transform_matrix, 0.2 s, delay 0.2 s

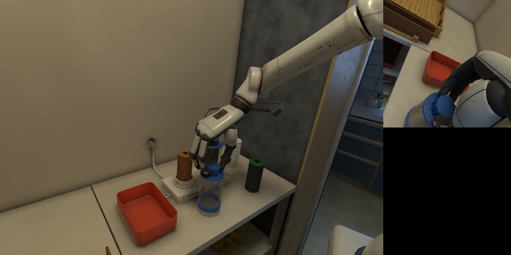R 528 -36 972, -1 1 -100, 57 82 0, 34, tips 21 37 176, 33 92 178, 9 94 178, -15 61 79, -31 59 72. Base. Camera 271 488 1326, 51 -78 -37, -82 -57 6
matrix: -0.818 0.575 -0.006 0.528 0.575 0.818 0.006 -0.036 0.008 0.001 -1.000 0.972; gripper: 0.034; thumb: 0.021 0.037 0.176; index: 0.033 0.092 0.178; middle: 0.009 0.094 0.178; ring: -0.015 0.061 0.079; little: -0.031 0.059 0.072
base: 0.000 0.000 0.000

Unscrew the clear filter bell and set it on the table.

matrix: -0.819 0.574 -0.005 0.528 0.574 0.819 0.005 -0.036 0.007 0.001 -1.000 0.953; gripper: 0.019; thumb: 0.024 0.070 0.166; index: 0.031 0.080 0.174; middle: 0.008 0.075 0.170; ring: -0.014 0.061 0.079
